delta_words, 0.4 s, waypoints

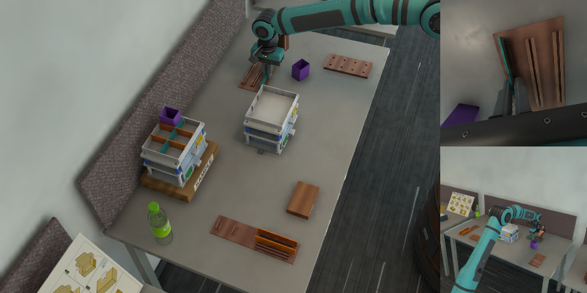R 83 1196 1274, 0 100 -1, -91 0 42, 6. Camera 1860, -6 78 62, 100 8 0

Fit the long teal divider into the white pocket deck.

R up 14 ccw 1 close 6
